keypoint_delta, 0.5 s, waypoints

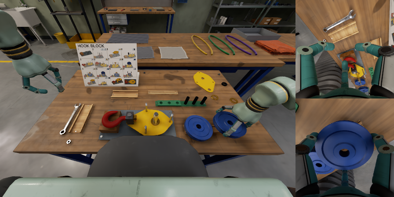R 419 469 226, 0 100 0, 33 0 -95, 131, tips 0 -75 147, 62 37 147, -63 37 147. L -408 305 314, 0 100 0, -9 0 100, 57, tips 0 36 138, 32 -18 138, -32 -18 138. Base. Head 0 50. Camera 1360, 0 77 64, 100 0 0

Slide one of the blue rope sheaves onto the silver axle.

R392431536467501464533500533t500545500i447468494m553462493 L499500501501501495500501504t500500500i500500500m499500500 B500500500
